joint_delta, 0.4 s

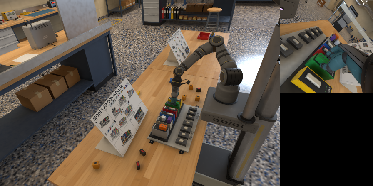R joints 66 62 73 126 -31 37 -68, 359 110 96, -3 5 -100, -1 100 5, 14, tips 13 26 103, 18 52 105, 4 53 104. Torso joints 583. Base. Camera 123 1027 889, 39 -70 -60, -90 -43 -7

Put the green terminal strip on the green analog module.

R507500507503504505498501t500499500i500501500m500501500 T499 B500500500
